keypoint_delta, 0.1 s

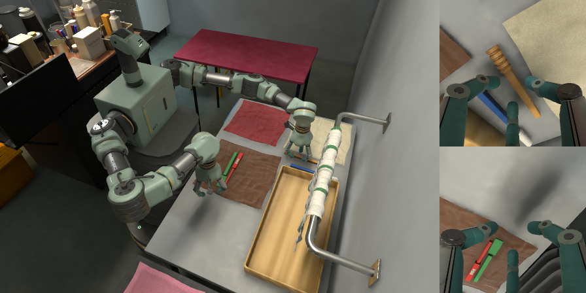R -73 885 611, 0 100 0, -91 0 41, 49, tips 0 -33 147, 28 16 147, -28 17 147. L 309 959 833, 6 100 -3, 46 0 89, 42, tips 0 28 147, 25 -15 146, -25 -15 146. Base. Camera 1769, -3 73 68, 100 4 0

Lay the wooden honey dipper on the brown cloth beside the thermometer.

R500499501503501497495501501t500500500i500500500m500500500 L504507498495501497500501507t500496499i496503499m505503499 B500500500
